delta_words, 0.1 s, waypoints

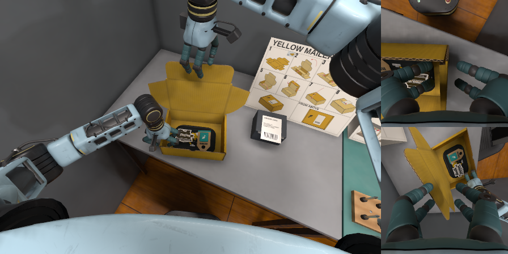R 26 322 394, 1 100 5, -51 5 -86, 40, tips 19 -28 131, 19 28 131, -19 28 131, -19 -28 131. L -106 629 304, 8 100 -1, -99 8 11, 36, tips 19 26 110, 19 -26 110, -19 -26 111, -19 26 111. Base. Head 6 59. Camera 1467, 0 86 51, 100 0 0

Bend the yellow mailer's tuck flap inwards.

R right 1 up 9 away 24 tipaway 2 ccw 23 tipright 1 open 1t500500500i500500500m500500500r500500500 L right 0 tipaway 0 open 1t500502500i500500500m500500501r500501500 B500500500 E501500
